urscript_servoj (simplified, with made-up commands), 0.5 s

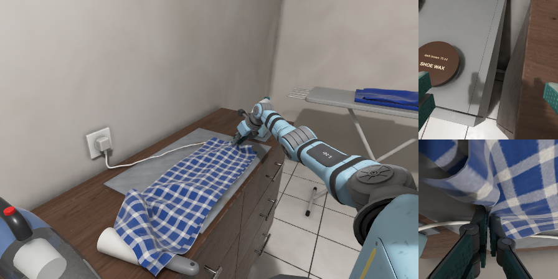R joints 58 64 27 39 -64 161, 400 -767 50, 47 -38 -79, 61 79 -2, 2. L joints 50 0 108 0 -114 0, 557 211 130, 68 0 -73, 0 -100 0, 120. Torso joints 293. Camera 229 183 512, 27 -86 -43, -95 -31 2
right: servoj([1.0157, 1.1186, 0.4702, 0.6856, -1.1225, 2.8152])
right: rq_move(251)
left: servoj([0.8640, -0.0051, 1.8797, -0.0081, -1.9911, -0.0034])
left: rq_move(0)
set_torso([0.293])

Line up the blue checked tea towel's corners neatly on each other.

right: servoj([1.2762, 1.0872, 0.2124, 0.5073, -1.0266, 2.6869])
right: rq_move(252)
